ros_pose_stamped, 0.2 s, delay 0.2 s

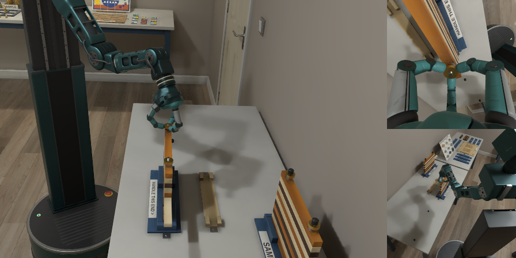R 604 199 226, 1 0 -100, -99 -12 -1, 22, tips 0 -20 135, 16 9 135, -16 9 135. Base. Camera 1570 -326 864, -73 47 -50, 52 85 6
pose: {position: {x: 0.6036, y: 0.1991, z: 0.2262}, orientation: {x: -0.749, y: 0.663, z: -0.001, w: 0.003}}
gripper: {position: 0.0221}
thumb: {thumb_x: 0.0000, thumb_y: -0.0204, thumb_z: 0.1353}
index: {index_x: 0.0163, index_y: 0.0094, index_z: 0.1351}
middle: {middle_x: -0.0163, middle_y: 0.0094, middle_z: 0.1350}
base: {forward: 0.0000, left: 0.0000, turn_left: 0.000}

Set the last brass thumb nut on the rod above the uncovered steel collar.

pose: {position: {x: 0.6036, y: 0.1990, z: 0.2241}, orientation: {x: -0.749, y: 0.663, z: -0.001, w: -0.001}}
gripper: {position: 0.0264}
thumb: {thumb_x: 0.0000, thumb_y: -0.0233, thumb_z: 0.1354}
index: {index_x: 0.0176, index_y: 0.0101, index_z: 0.1351}
middle: {middle_x: -0.0175, middle_y: 0.0100, middle_z: 0.1350}
